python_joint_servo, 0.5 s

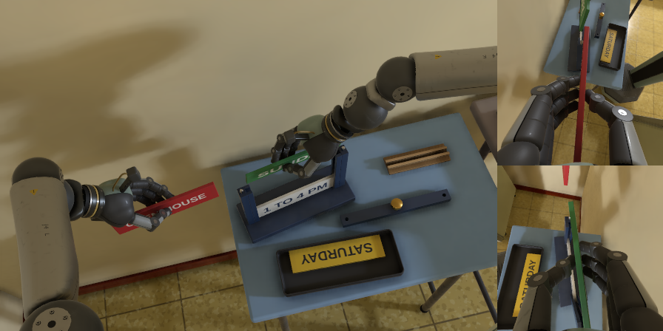R joints 76 45 -92 103 -41 -9 149, 599 -69 250, 34 53 -78, 94 -25 24, 2, tips 0 -12 144, 23 6 147, 0 8 146, -23 8 147. L joints 88 28 -108 44 -68 52 101, 651 198 268, -13 -63 -76, -98 19 1, 2, tips 0 13 145, 23 -7 146, 0 -7 146, -23 -7 146. Torso joints 896. Camera 166 174 1187, 44 -16 -88, -53 -84 -11
right.servo_j([1.327, 0.791, -1.606, 1.793, -0.713, -0.158, 2.601])
right.gripper.move(0.002)
right.move_thumb(0.000, -0.012, 0.144)
right.move_index(0.023, 0.006, 0.147)
right.move_middle(0.000, 0.008, 0.146)
right.move_ring(-0.023, 0.008, 0.147)
left.servo_j([1.531, 0.487, -1.887, 0.765, -1.190, 0.910, 1.761])
left.gripper.move(0.002)
left.move_thumb(0.000, 0.013, 0.145)
left.move_index(0.023, -0.007, 0.146)
left.move_middle(0.000, -0.007, 0.146)
left.move_ring(-0.023, -0.007, 0.146)
torso.move(0.896)

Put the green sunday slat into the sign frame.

right.servo_j([1.317, 0.772, -1.607, 1.775, -0.703, -0.165, 2.595])
right.gripper.move(0.000)
right.move_thumb(0.000, 0.012, 0.131)
right.move_index(0.023, -0.008, 0.140)
right.move_middle(0.000, -0.005, 0.140)
right.move_ring(-0.023, -0.007, 0.140)
left.gripper.move(0.000)
left.move_thumb(0.000, -0.009, 0.134)
left.move_index(0.023, 0.006, 0.140)
left.move_middle(0.000, 0.007, 0.139)
left.move_ring(-0.023, 0.007, 0.139)
